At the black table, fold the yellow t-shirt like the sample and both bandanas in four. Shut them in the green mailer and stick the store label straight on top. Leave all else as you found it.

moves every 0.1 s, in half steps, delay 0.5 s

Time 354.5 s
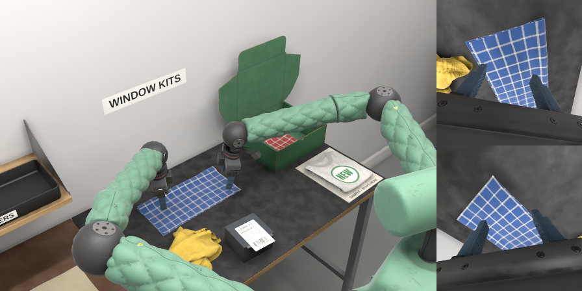C536 R502783582488599511508512401075e633710592 L447783559504599514486487598075e437699428

R468508477496534501500 L514508547496538501500
R465512478497536501500e446514486 L515512549496538501500e536538582
R465516480497534501500e446516486 L517516550497536501500e539538580
R464520482497534501503e446520486 L520520549497538501503e543538580
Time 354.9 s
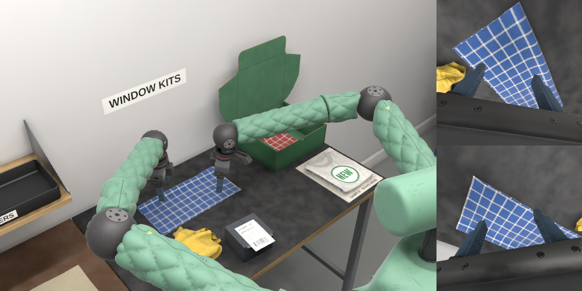C536 R496783577491599509482507402080e625710590 L448783568507600506512493599080e441702440

R465524484497534501500e448524485 L519522544497538501500
R469526486497534501500 L520526542497538501500
R471526486497534503500 L517526537497538501500
R475528487497534503503 L517526531497536501503
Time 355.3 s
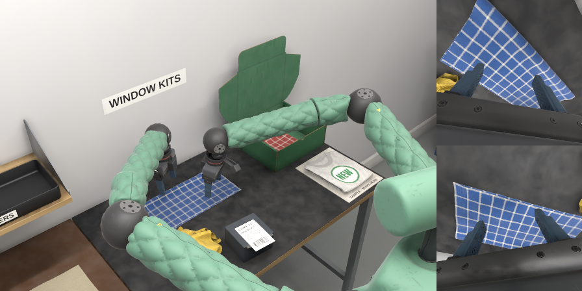C536 R489786573493599508458505409084e616711588 L451786579508600501538496592084e447706452

R482528490497532501500 L515528520497534501500
R488528492497526501500 L511528512497528501500e531540546
R492528493497516501500 L506530506498518499500e527536539
R496528492 L507530504500506500500
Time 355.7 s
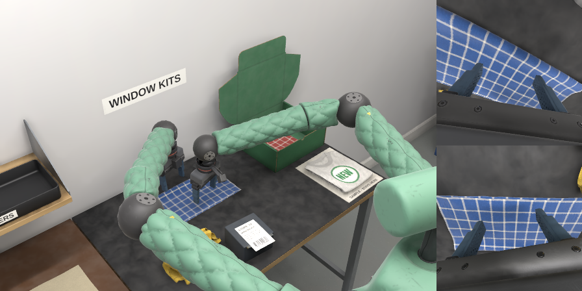C536 R482792570494600508437502423087e608714586 L455792588507600497562498579087e454712464

R497526495 L504526501
R499520496 L503518499
hold
R501500498
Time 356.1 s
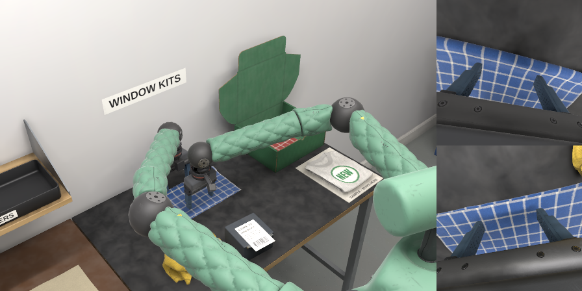C536 R478798569495600506424500436090e604717585 L457798592506600493576500565090e458717470

L501496498
hold
hold
hold
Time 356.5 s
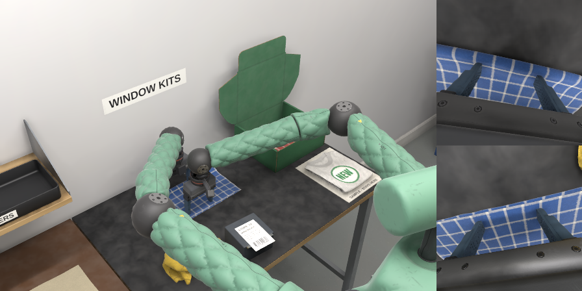C536 R478803568495600506423500436090e603720585 L458803592506600494576500565090e458719470

R503498499 L501498498
R503500499 L501502496
R501502498500500500494 L501504496500500500492
L501504496
L501504498
L503504499
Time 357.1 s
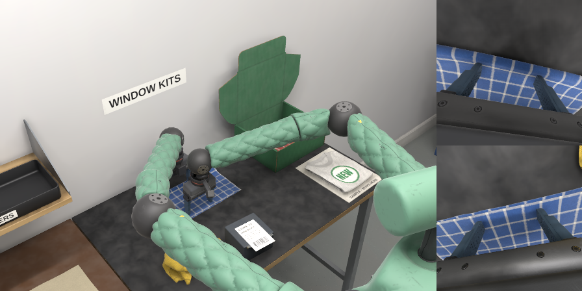C536 R478803568494600506424500436090e603720585 L458803592506600494576500565090e458719471

L503504499
hold
R500498500500500500493 L501504496500500500494
hold
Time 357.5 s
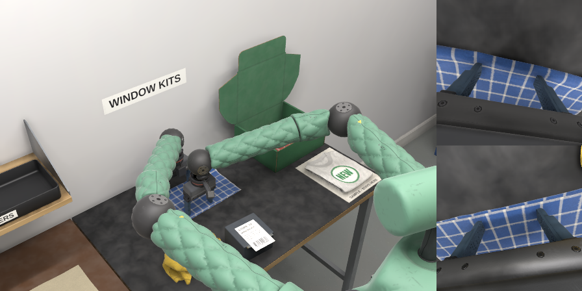C536 R478804568495600506424500436090e603721585 L458804592506600493576500565082e458720471

R501500498
R503502499
R503502499500500500494 L501504498500500500493
hold
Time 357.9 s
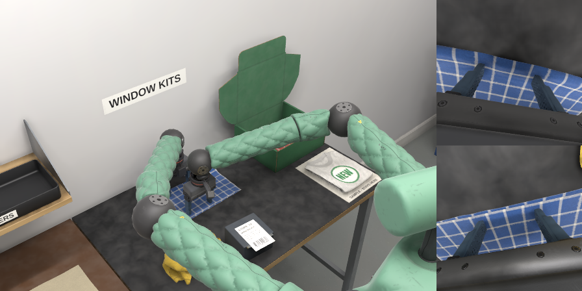C536 R478804568494600506424500436077e603721585 L458805592506600494576500565076e458721471

R501502498
hold
R501504498500500500497
R501504498500500500490
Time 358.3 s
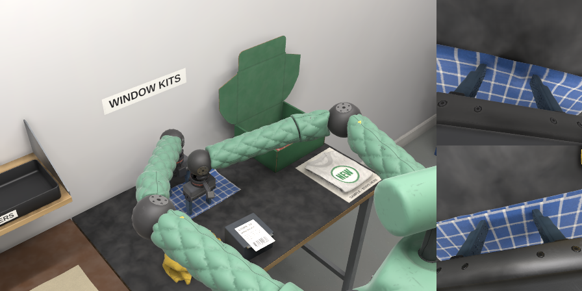C536 R478805568494600506424500436071e603721585 L458805592505600494576500565069e458721471

hold
R500504500500500500509
hold
R501504498
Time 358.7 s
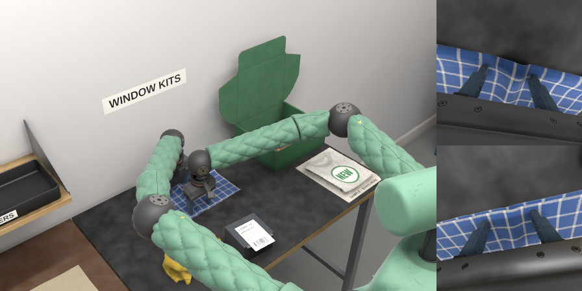C536 R478805568495600506424500436062e603722585 L458805592505600494576500565069e458721471

L503502499
hold
R501504498502500501492 L501504496500500500493
hold
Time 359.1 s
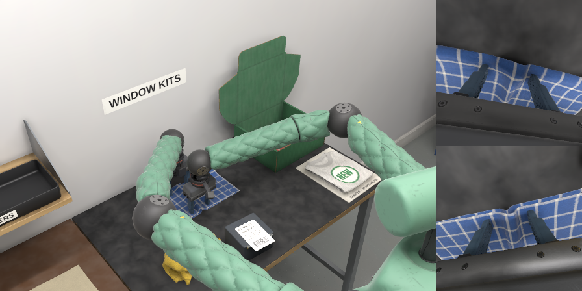C536 R478805568495600506424500436070e603722585 L458805592505600494576500565069e458721471

L501502498
R503504499
R503504499500500500494 L503504499500500500494
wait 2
L501502496
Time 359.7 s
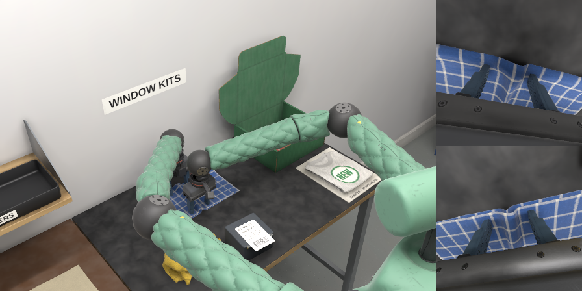C536 R478805568495600507424500436062e603722585 L458805592505600494576500565062e458721471

R503504499500500500493 L501502496500500500493
L501504496
hold
hold
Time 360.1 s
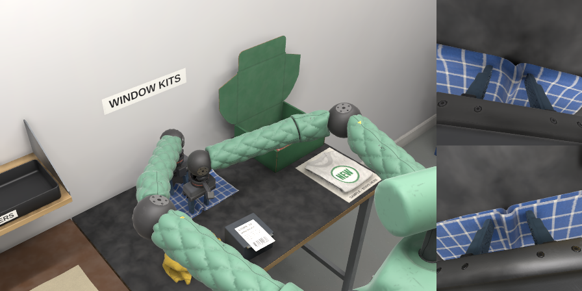C536 R478805568494600507424500436057e603722585 L458805592505600494576500565056e458721471

R501504498500500500493 L501502498498500499493
hold
L503504497
hold
R503504499500500500493 L501504496500500500493
